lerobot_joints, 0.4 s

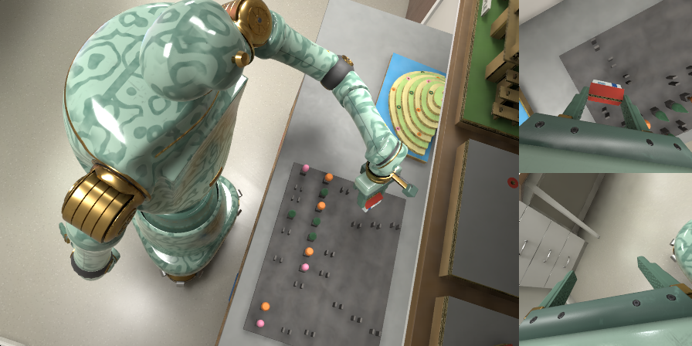R joints -2 21 -98 30 -84 51 27, -215 -260 529, -81 25 -53, 53 71 -47, 110. L joints 54 31 -46 102 90 -123 64, 527 175 940, 26 -8 -96, -44 -90 -5, 57. Torso joints 341. Base. Camera 332 -308 1945, -8 35 -93, 86 50 11
{"right_j1.pos": -1.9, "right_j2.pos": 21.1, "right_j3.pos": -98.0, "right_j4.pos": 30.0, "right_j5.pos": -83.7, "right_j6.pos": 50.6, "right_j7.pos": 26.9, "right_grip.pos": 100, "left_j1.pos": 54.1, "left_j2.pos": 31.0, "left_j3.pos": -46.0, "left_j4.pos": 102.4, "left_j5.pos": 90.5, "left_j6.pos": -123.1, "left_j7.pos": 64.0, "left_grip.pos": 52, "t1.pos": 340.9, "forward.pos": 0.0, "left.pos": 0.0, "turn_left.pos": 0.0}

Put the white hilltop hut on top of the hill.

{"right_j1.pos": -1.9, "right_j2.pos": 21.1, "right_j3.pos": -98.0, "right_j4.pos": 30.0, "right_j5.pos": -83.7, "right_j6.pos": 50.6, "right_j7.pos": 26.8, "right_grip.pos": 100, "left_j1.pos": 45.2, "left_j2.pos": 42.8, "left_j3.pos": -36.7, "left_j4.pos": 109.2, "left_j5.pos": 86.9, "left_j6.pos": -109.8, "left_j7.pos": 29.8, "left_grip.pos": 50, "t1.pos": 340.9, "forward.pos": 0.0, "left.pos": -0.1, "turn_left.pos": 0.0}
